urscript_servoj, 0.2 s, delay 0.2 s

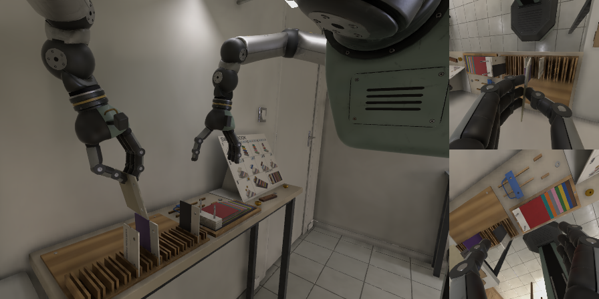R joints 113 15 -111 108 -67 12 -64, 483 -18 1045, 8 4 -100, -39 -92 -7, 115, tips 0 -67 145, 23 65 146, 0 66 147, -23 66 147. L joints 115 62 -120 109 -65 27 45, 478 271 1038, -8 -37 -92, 5 92 -38, 0, tips 0 9 144, 23 -5 146, 0 -6 146, -23 -6 146. Torso joints 799. Base. Camera 28 496 1166, 63 -77 -14, -77 -64 5
servoj([1.9809, 0.2600, -1.9407, 1.8916, -1.1631, 0.2110, -1.1203]) # right
rq_move(22) # right
set_thumb([0.000, -0.067, 0.145]) # right
set_index([0.023, 0.065, 0.146]) # right
set_middle([0.000, 0.066, 0.147]) # right
set_ring([-0.023, 0.066, 0.147]) # right
servoj([2.0014, 1.0750, -2.0888, 1.8976, -1.1431, 0.4635, 0.7906]) # left
rq_move(255) # left
set_thumb([0.000, 0.009, 0.144]) # left
set_index([0.023, -0.005, 0.146]) # left
set_middle([0.000, -0.006, 0.146]) # left
set_ring([-0.023, -0.006, 0.146]) # left
set_torso([0.799])
set_base([0.000, 0.000, 0.0000])

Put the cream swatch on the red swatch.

servoj([2.0040, 0.2776, -1.9649, 1.9251, -1.1134, 0.1997, -1.4137]) # right
rq_move(23) # right
set_middle([0.000, 0.065, 0.147]) # right
servoj([1.8317, 1.0645, -2.0383, 1.8143, -0.8993, 0.6665, 0.7552]) # left
set_thumb([0.000, -0.011, 0.133]) # left
set_index([0.023, 0.007, 0.140]) # left
set_middle([0.000, 0.007, 0.140]) # left
set_ring([-0.023, 0.005, 0.141]) # left
set_base([0.000, 0.000, 0.0002])
